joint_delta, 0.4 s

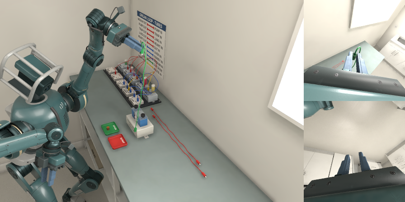R joints 139 47 -116 119 -67 107 -28, 353 -266 175, 0 -40 -92, 100 0 0, 28. L joints 149 8 -90 35 -98 89 31, 537 155 625, 89 12 -44, 13 -99 1, 13. Torso joints 288. Base. Camera 996 -630 973, -38 74 -55, 88 47 2

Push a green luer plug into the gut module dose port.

R501500500501501500501500 L501501500501500500500487 B480517570
